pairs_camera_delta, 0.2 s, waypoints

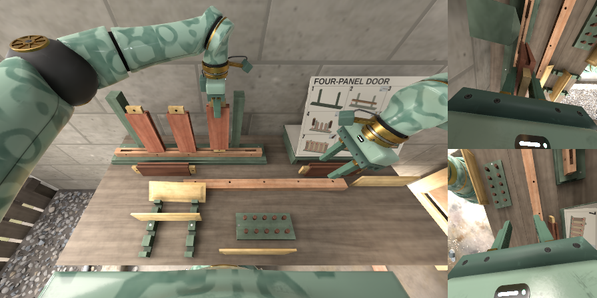R 286 46 413, -28 60 75, 0 -78 62, 46. L -21 -125 502, 0 62 78, 0 78 -62, 24. Base. Head 0 51. Camera 600, 0 -62 -78

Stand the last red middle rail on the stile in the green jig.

R: position x=+0 y=+0 z=+0 rotation rx=+0.0 ry=+0.1 rz=-0.1 | L: position x=-1 y=-7 z=+10 rotation rx=+0.3 ry=-0.3 rz=+0.3 grip=-23 | base forward=+0 left=+0 turn_left=+0.0 | head pan=-0.2 tilt=-0.1
